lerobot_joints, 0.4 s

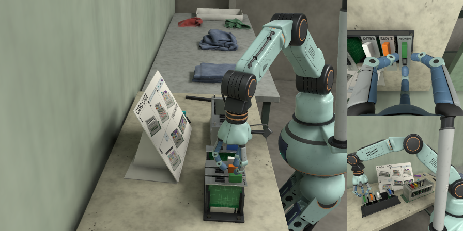R joints -59 40 67 -7 70 1, 316 523 1035, 0 -1 -100, 50 86 0, 30, tips 0 -23 146, 20 11 146, -20 11 146. Torso joints 284. Base. Camera 408 1546 1668, 7 -90 -42, -100 -8 1
{"j1.pos": -59.0, "j2.pos": 40.2, "j3.pos": 66.7, "j4.pos": -6.9, "j5.pos": 69.8, "j6.pos": 1.5, "grip.pos": 21, "thumb_x.pos": 0.0, "thumb_y.pos": -23.2, "thumb_z.pos": 146.3, "index_x.pos": 19.8, "index_y.pos": 11.5, "index_z.pos": 146.2, "middle_x.pos": -20.0, "middle_y.pos": 11.4, "middle_z.pos": 146.5, "t1.pos": 284.3, "forward.pos": 0.0, "left.pos": 0.0, "turn_left.pos": 0.0}

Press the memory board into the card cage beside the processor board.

{"j1.pos": -58.7, "j2.pos": 41.1, "j3.pos": 69.1, "j4.pos": -7.0, "j5.pos": 66.3, "j6.pos": 1.6, "grip.pos": 8, "thumb_x.pos": 0.0, "thumb_y.pos": -17.2, "thumb_z.pos": 144.8, "index_x.pos": 13.3, "index_y.pos": 8.0, "index_z.pos": 143.7, "middle_x.pos": -13.0, "middle_y.pos": 7.8, "middle_z.pos": 144.0, "t1.pos": 284.2, "forward.pos": 0.1, "left.pos": 0.0, "turn_left.pos": 0.0}
